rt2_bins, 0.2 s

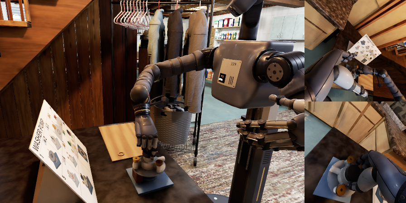R 501 101 889, 0 0 -100, 0 100 0, 29, tips 14 15 124, 15 75 126, 6 43 69, -10 40 62, -21 40 55. L 353 407 1144, 22 -97 -11, -88 -25 41, 96, tips 15 12 123, 21 -106 124, 4 -106 125, -13 -107 122, -28 -104 102. Base. Camera 696 717 1281, -29 -91 -29, -95 30 3

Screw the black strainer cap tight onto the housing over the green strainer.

0 128 128 128 128 128 70 216 128 128 128 127 128 128 128 128 127 128 128 127 128 128 127 128 128 128 128 128 128 0 128 128 128 128 128 128 128 128 128 128 128 128 128 128 128 128 128 128
